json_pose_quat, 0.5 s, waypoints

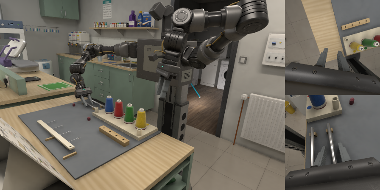R 433 -323 25, -1 71 -71, 100 0 0, 36. L 472 310 266, 19 -10 -98, -48 -88 0, 30. Base. Camera 1034 729 476, -70 -65 -30, -69 72 4
{"right": {"position": [0.433, -0.323, 0.025], "rotation": [0.272, -0.653, -0.654, -0.268], "gripper": 0.036}, "left": {"position": [0.472, 0.310, 0.266], "rotation": [0.025, 0.964, -0.246, 0.103], "gripper": 0.030}, "base": [0.000, 0.000, 0.000]}

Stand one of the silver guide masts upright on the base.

{"right": {"position": [0.434, -0.323, 0.025], "gripper": 0.000}, "left": {"rotation": [0.026, 0.963, -0.246, 0.103]}}
